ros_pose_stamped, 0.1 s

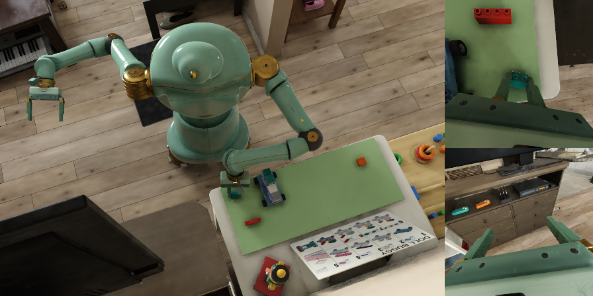R 182 -641 155, 93 -12 -36, -9 -99 10, 110. L 544 84 27, 38 -3 -92, -11 -99 -1, 31. Base. Camera 937 5 1635, -35 3 -94, 11 99 -1
right_pose: {position: {x: 0.1822, y: -0.6407, z: 0.1551}, orientation: {x: 0.824, y: -0.009, z: 0.563, w: 0.067}}
right_gripper: {position: 0.1100}
left_pose: {position: {x: 0.5441, y: 0.0843, z: 0.0271}, orientation: {x: 0.979, y: -0.054, z: 0.196, w: 0.006}}
left_gripper: {position: 0.0308}
base: {forward: 0.0000, left: 0.0000, turn_left: 0.000}

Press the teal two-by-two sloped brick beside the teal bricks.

left_pose: {position: {x: 0.5413, y: 0.0905, z: 0.0481}, orientation: {x: 0.980, y: -0.046, z: 0.195, w: 0.004}}
left_gripper: {position: 0.0001}
